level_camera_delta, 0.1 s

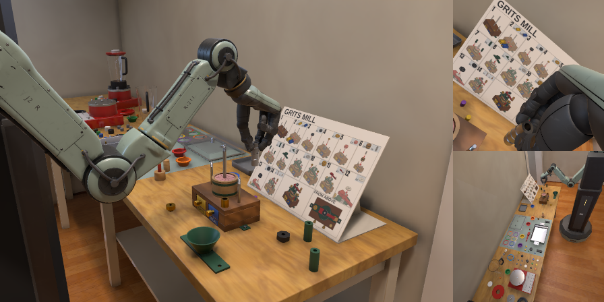R 76 301 927, 1 100 0, 84 -1 53, 9, tips 19 38 148, 31 67 150, 8 65 150, -13 52 68. Base. Camera 1327, 0 33 94, 100 0 0

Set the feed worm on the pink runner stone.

R468473532500500501491t503512497i498491497m500496498r500500500
